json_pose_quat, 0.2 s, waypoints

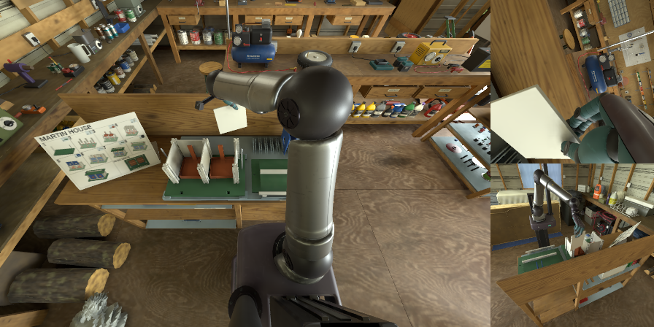R 631 199 347, 20 -43 -88, 94 34 5, 0, tips 15 39 124, 25 54 125, 7 55 126, -10 41 59, -19 37 58. Base. Head 0 56. Camera 14 155 808, 56 0 -83, 0 -100 0
{"arm": {"position": [0.631, 0.199, 0.347], "rotation": [0.211, 0.561, 0.791, -0.119], "gripper": 0.000, "thumb": [0.015, 0.039, 0.124], "index": [0.025, 0.054, 0.125], "middle": [0.007, 0.055, 0.126], "ring": [-0.010, 0.041, 0.059], "little": [-0.019, 0.037, 0.058]}, "base": [0.000, 0.000, 0.000], "head": [0.000, 0.977]}

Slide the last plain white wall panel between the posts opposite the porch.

{"arm": {"position": [0.603, 0.237, 0.346], "rotation": [0.203, 0.636, 0.730, -0.147], "thumb": [0.019, 0.067, 0.111], "index": [0.021, 0.042, 0.119], "middle": [0.005, 0.041, 0.119], "ring": [-0.010, 0.040, 0.059]}}
